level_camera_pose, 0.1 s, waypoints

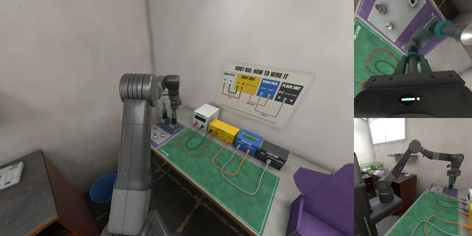R -19 471 728, 0 100 -1, -9 1 100, 34. Base. Head -36 34. Camera 587, 0 56 83, 100 0 0
R495618432500600499491501600034 B500500500 E500500

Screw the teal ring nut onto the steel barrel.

R495618432500600500537500593029 E502499
